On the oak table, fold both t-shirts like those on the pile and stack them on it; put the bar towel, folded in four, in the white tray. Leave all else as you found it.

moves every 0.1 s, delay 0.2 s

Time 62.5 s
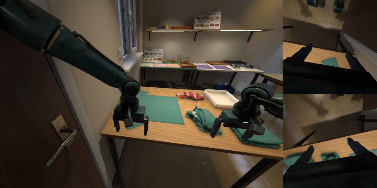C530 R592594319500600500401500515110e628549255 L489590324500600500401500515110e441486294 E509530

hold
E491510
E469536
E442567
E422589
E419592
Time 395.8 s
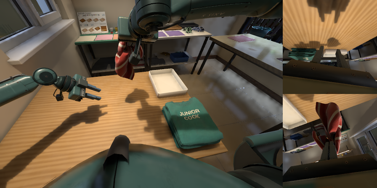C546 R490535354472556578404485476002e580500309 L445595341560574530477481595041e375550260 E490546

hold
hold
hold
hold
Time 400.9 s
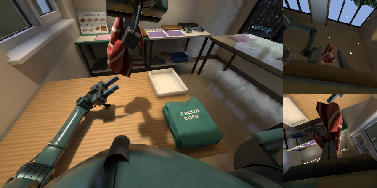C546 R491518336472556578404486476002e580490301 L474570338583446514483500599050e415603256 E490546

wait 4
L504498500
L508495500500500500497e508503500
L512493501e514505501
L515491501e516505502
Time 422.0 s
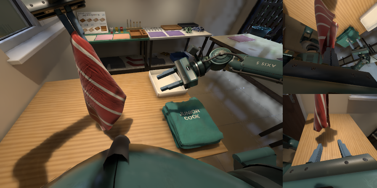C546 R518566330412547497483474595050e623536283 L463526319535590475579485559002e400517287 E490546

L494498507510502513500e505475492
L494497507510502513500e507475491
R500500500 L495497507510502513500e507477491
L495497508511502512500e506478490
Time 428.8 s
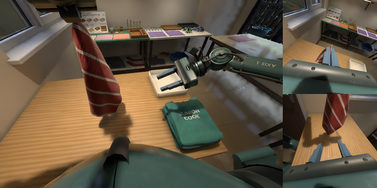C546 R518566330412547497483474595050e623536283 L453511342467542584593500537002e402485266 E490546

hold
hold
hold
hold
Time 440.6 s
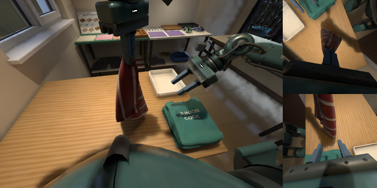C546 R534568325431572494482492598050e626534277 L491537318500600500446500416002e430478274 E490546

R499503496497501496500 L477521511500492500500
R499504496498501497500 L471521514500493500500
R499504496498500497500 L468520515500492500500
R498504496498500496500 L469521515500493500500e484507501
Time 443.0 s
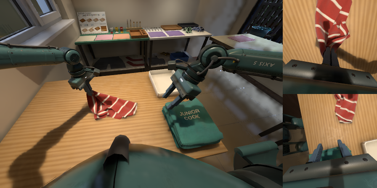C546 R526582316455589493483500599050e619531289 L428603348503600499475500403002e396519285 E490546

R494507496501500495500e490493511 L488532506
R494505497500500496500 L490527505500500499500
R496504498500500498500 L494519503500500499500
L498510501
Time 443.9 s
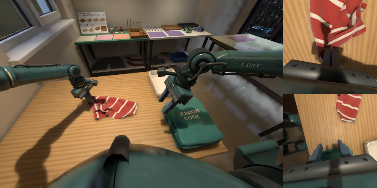C546 R522585315463593494483500599050e614528296 L421620351507600499475500403002e396534287 E490546

R492503502500503498500
R484506506499506497496
R475510508498509495500
R468513510498511493497
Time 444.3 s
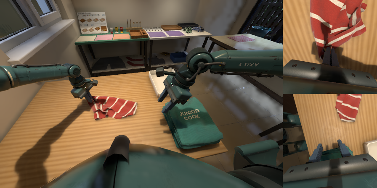C546 R521586315464593494485500599050e612528298 L421620351507600499475500403002e396534287 E490546

R466515511498512493500
R467516510498512493497e453495527
R468517510498512493500e453496523
R468517510498513493500
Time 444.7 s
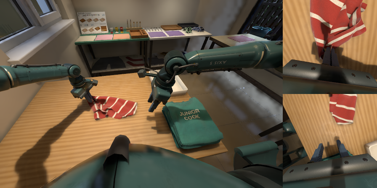C546 R508591319472596496501505600044e596526310 L421620351507600499475500403002e396534287 E490546

R469519509499513493500
R469520508500513493496
R470521508500513493500
R471522508500514493500
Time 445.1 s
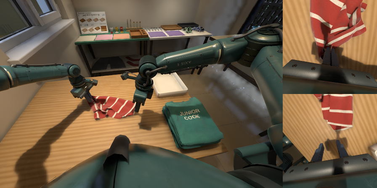C546 R494599324483598497521506598041e575525319 L421620351507600499475500403002e396534287 E490546

R472524508500514493500
R473524507501513494497
R478521505501510495500
R485515503500507496500
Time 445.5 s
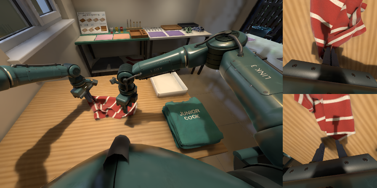C546 R481609327494600499541503591037e555530322 L421620351507600499475500403002e396534287 E490546

R493507502500504498500
R498502501
hold
R500500500
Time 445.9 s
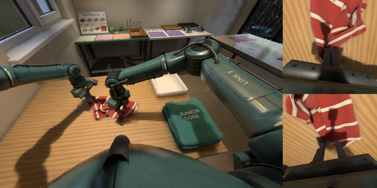C546 R474616329501600499552500586034e543535322 L421620351507600499475500403002e396534287 E490546

hold
R501504500
R503510499
R503516499
R502519500
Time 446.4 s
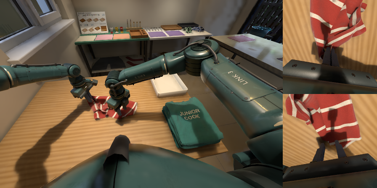C546 R474616329500600500552500586034e543535322 L421620351507600499475500403002e396534287 E490546

R501517500
R500512500500500500495
R501506500
R501502502500500500490
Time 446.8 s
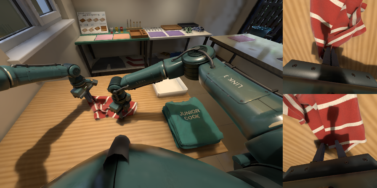C546 R475624329500600500552500585034e543539322 L421620351507600499475500403002e396534287 E490546

R501500503
R501500502500500500496
R502500502
R502500503500500500495
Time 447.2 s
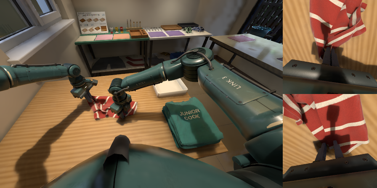C546 R476625330500600500552500585024e543540322 L421620351507600499475500403002e396534287 E490546

R502500503
R501500502500500500493
R501500502500500500493
R502500502
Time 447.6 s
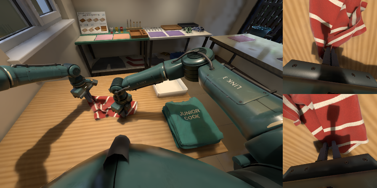C546 R476625331500600500552500585015e544540322 L421620351507600499475500403002e396534287 E490546

R502501503
R502501503
hold
hold
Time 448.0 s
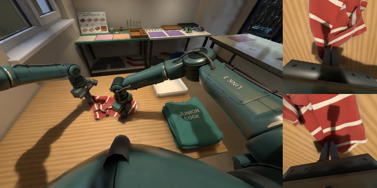C546 R477625332500600500552500585007e544540322 L421620351507600499475500403002e396534287 E490546

hold
R500500500
R501497501
R502492502500499500500
R503486503500497500495
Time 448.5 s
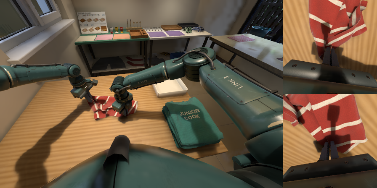C546 R477625332500600500552500585006e545540322 L421620351507600499475500403002e396534287 E490546

R504483504500496500500
R504482505500496500500e506486501 Le500500499
R504481506500497500500
R503485504500497500500
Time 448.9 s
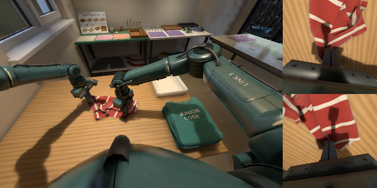C546 R479619334500600500548500588002e547537322 L421620351507600499475500403002e396534287 E490546

R502489503
R501494502500499500500
hold
hold
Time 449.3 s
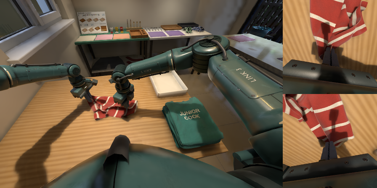C546 R480612335500600500545500589002e549532322 L421620351507600499475500403002e396534287 E490546

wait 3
R502498502500499500500 L500497500500504500500
R503495504500497500500 L501494499500508500500
R505490507500496500500 L502490499501512501500
R506488509500495500500 L502488498501516502500
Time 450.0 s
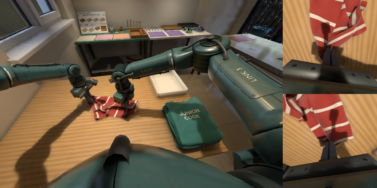C546 R480612336500600500544500590002e549532322 L421619351507600498473500404002e396534287 E490546

R506487509500495500500 L502487498501518502500
R506487509500495500500 L502487498501518501500
R507487509500494500500 L502487497501518501500e498490497
R507488508500494500500 L502487497501518501500
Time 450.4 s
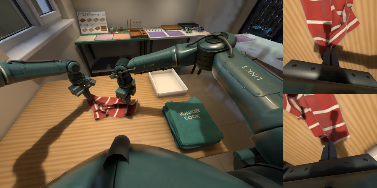C546 R483607339500600500538500593002e552530322 L422614350504600498452501412002e395531286 E490546

R507488507500494500500 L502486497501518501500
R507488506500495499500 L502486497501518501500
R508487505500495499500 L503486497501518502500
R508488504500494500500 L503486497501518502500
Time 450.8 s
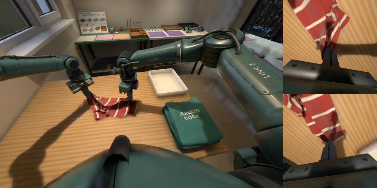C546 R486602343500600500529500596002e555528322 L423609349503600499430501429002e394528285 E490546

R509488503500495500500 L503486497501517502500
R508488502501495500500 L503486496500517502500e500490498
R508488502502495500500 L503486495500518502500e500490498
R509489502502496500500 L504486495500518502500e499491497
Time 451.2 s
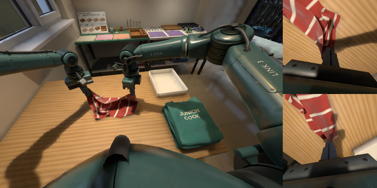C546 R489596344500600500522500598002e558525322 L424602348500600501413500451002e393525283 E490546

R510488502501496500500 L504486496500518502500
R509488502501496500500 L505486495500518502500
R509489501502496500500 L505485495500518502500
R510489502502496500500 L504485494500517502500
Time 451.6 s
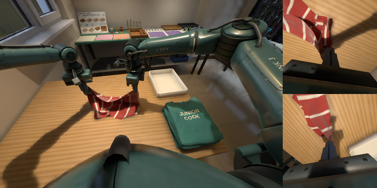C546 R493591345500600503515497599002e563522321 L426597346497600501403497476002e392521282 E490546

R510488502502495500500 L505485494500517503500
R509488502501496500500 L505485494501518503500
R509489501501496500500 L505485494500518502500e500490496
R509488501502496500500 L505485494500518502500
